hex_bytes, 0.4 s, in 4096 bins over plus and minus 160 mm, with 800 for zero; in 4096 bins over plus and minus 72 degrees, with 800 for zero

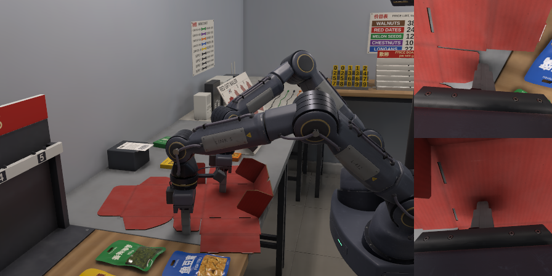R 36 530 1189, -5 100 1, -4 0 -100, 0. L -65 531 939, 0 100 0, -4 0 -100, 0. Base. Camera 545, -1 29 96, 100 2 0

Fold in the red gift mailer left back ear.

800800800800800800FF97FE76665E800800800FF3800800800
